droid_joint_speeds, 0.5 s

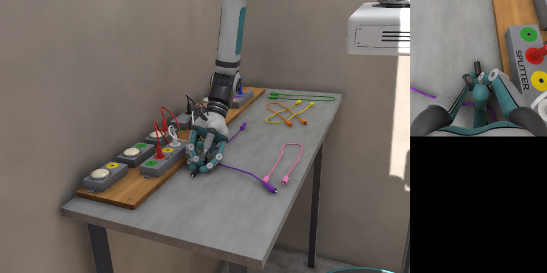R joints -13 67 105 99 42 -25, 498 271 14, 5 69 -72, 54 -62 -56, 22, tips 0 21 114, -5 4 131, 9 9 146, 15 -17 85, -12 -6 146. Torso joints 884. Base. Camera 79 1074 473, 41 -83 -38, -91 -42 -5

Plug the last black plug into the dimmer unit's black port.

[0.00, 0.00, 0.00, 0.00, 0.00, 0.00, 0.89, 0.000, 0.004, -0.004, -0.003, 0.001, -0.005, -0.024, -0.033, -0.026, 0.000, 0.000, 0.000, 0.034, 0.010, -0.023, 0.000, 0.000, 0.000, 0.000]
